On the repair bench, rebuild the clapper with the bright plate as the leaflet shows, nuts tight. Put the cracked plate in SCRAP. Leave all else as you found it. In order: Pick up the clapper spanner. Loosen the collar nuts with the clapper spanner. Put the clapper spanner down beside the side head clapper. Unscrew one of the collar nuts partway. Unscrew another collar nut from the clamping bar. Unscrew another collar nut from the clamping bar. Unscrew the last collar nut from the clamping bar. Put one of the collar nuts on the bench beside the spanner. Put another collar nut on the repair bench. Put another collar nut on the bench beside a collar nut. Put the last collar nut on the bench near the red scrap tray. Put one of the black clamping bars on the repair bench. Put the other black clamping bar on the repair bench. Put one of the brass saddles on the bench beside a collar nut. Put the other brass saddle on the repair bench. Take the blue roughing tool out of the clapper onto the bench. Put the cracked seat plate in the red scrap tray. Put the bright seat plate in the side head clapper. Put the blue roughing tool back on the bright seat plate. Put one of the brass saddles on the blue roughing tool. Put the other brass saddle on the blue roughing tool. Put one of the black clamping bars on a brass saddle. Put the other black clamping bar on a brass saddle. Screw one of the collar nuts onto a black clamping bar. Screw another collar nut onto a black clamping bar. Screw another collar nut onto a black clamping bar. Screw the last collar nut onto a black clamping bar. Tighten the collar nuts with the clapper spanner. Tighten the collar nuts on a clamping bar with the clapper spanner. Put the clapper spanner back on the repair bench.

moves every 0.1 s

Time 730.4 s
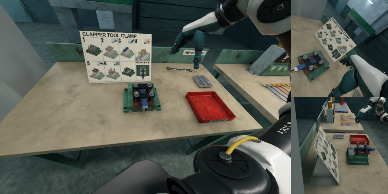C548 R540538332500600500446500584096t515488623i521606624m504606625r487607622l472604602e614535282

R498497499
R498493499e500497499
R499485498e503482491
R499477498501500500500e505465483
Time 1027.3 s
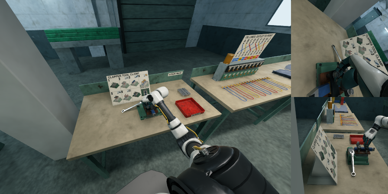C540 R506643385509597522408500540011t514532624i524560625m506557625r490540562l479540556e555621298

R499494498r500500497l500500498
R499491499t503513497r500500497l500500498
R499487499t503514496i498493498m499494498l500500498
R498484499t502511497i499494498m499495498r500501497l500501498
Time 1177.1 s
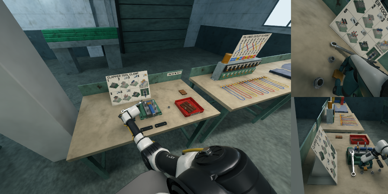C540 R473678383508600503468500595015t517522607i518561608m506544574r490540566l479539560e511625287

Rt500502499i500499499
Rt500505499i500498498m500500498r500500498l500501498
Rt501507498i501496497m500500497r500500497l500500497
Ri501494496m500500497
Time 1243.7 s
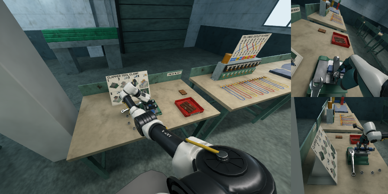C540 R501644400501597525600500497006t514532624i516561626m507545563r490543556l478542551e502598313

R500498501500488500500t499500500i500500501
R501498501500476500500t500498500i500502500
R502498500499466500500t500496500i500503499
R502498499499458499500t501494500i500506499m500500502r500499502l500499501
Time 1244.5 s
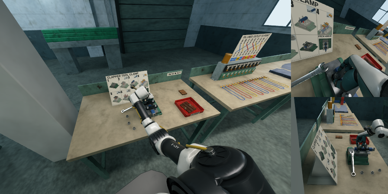C540 R501644401485598509550499586015t515525624i515569625m507543570r490541562l478540556e520619301

R498498501496443491500i500499500m500500502r500499505l501499504
R497498501498442489500m500500502r500500502
R497497500500442487500r500500502
R498498498503442486500m500500502l500500501
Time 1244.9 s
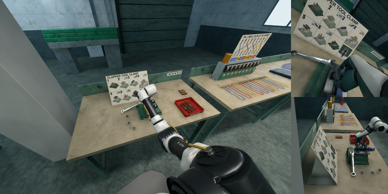C540 R501644401499600500475499597014t515526624i515568625m507543572r490540566l479539559e531619304

R498498497505443488500m500501502
R498499497507443489500
R499498497508442492500
R500498496508442494500
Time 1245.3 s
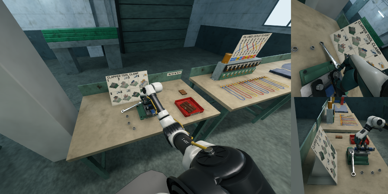C540 R500644401508599514414500551015t515526624i515568625m507543574r490540566l478539560e538615308

R501498497507444497500
R501499497506449499500
R501498498503467501500
hold
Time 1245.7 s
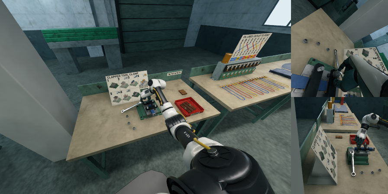C540 R500644400499597524400500497015t515526624i515568625m507543574r490540566l478539560e541607315

hold
R499497498500500500500
Rt500501500i500499500
Rt500505500i500495500
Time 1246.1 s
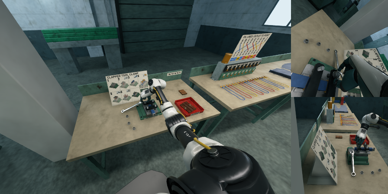C540 R500644400499597524400500496014t515526624i515568625m507543574r490540566l478539560e541607316

hold
R500498498t500505500i500495500
Rt500504500i500494500
Rt500502500
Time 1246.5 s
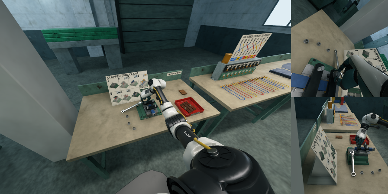C540 R500644400499597524400499496007t515531625i515563626m507543574r490540566l478539560e541607316

Rt501504499i501495498
Rt501510497i502490496m500500497r500500497l501501498
Rt502516495i503484494
R499498499499513500500m500500497r500500497l501500497
R499498499496533500500m500500497r500500497l500500498
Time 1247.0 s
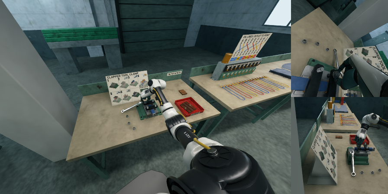C540 R500644400501597523400500507005t515533624i516561625m507544571r490540563l479539557e541608315

R499498499494549501500m500500497r500500497l500500498
R499498500492556503500m500500497r500500497l500500498
R499498500492557506500
R500498501492557509500t503515495m500500497r500501497l500501498
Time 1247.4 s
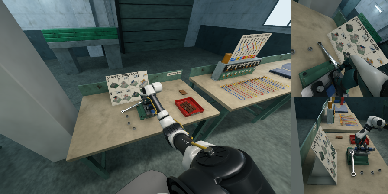C540 R501644400507599508431499572005t514532624i516561625m507544568r490540560l479540555e538616308

R501498500493557511500
R501499500495558512500m500500497r500501497l500501498
R501499499497557512500
R501499498500558513500t504516495m500501498r500501498l500501498
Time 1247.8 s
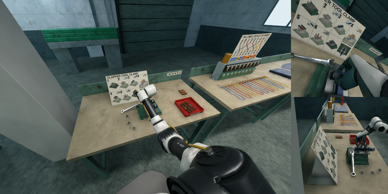C540 R501644401492600501501500600005t513532624i516560625m507544564r490541557l478541552e530619304

R500499497502558512500
R499499497504558510500
R498499497504558507500
R497499497504558505500
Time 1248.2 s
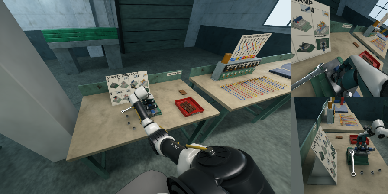C540 R501644400484598513564500577006t513532624i516560625m507545563r490542556l478542551e519619301

R497499498504554502500t507516495i502486495m500500499r499501500
R496498499502547500500
R496498500501542500500
R497498500500531500500
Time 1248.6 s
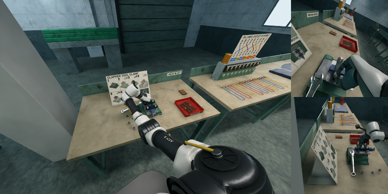C540 R501644400496597525599500515005t513532624i516561625m507545562r490543556l478542551e507607308

R498498500500516500500
hold
hold
R500498500500500500500i502486495
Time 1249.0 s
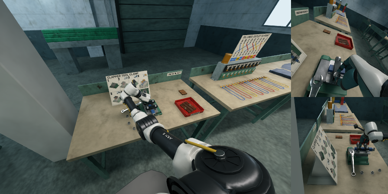C540 R501644400498597525600500507005t513532624i516561625m507545562r490543556l478542551e504603311

Rt503507498i500493498
R499498501t499500500i500501500
Rt500498500i500502500
Rt500496500i500504500
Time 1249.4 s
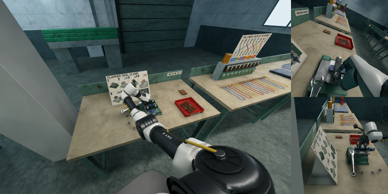C540 R501644400498597525600500507008t512531624i515563625m507545562r490543556l478542551e504602311

Rt502493500i500506500m500499503r500499502l500499502
Ri500506500m500499504r500499504l501498503
Ri500503500m499500507l501498505
Rt501499500m499500506r500499506
